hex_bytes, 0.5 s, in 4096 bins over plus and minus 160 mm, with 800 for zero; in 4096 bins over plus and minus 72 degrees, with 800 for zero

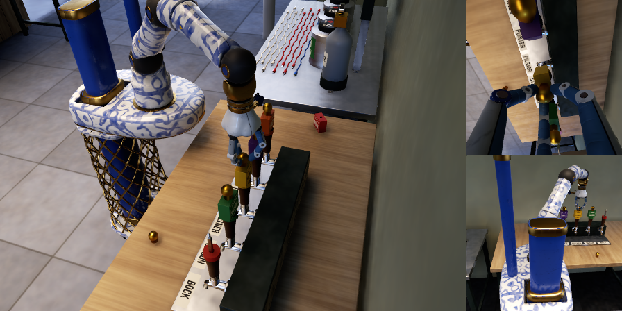R -1 635 726, 1 100 0, 49 -1 -87, 23, tips 0 -19 146, 17 10 146, -17 9 146. Base. Camera 941, -3 66 75, 100 4 0

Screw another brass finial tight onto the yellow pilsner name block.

80B7FB7F87FE7FED59F0E8008008008008008007FF80F800800800800
